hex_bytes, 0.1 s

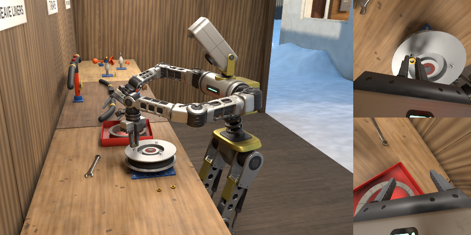R -350 583 1724, -60 71 -37, -80 -54 27, 90. L -190 627 1404, 0 100 0, 71 -1 70, 16. Base. Camera 753, 0 33 94, 100 0 0

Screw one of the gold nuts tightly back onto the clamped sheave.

8008008008008008002DC7FE7FD81C800800800EE5800800800
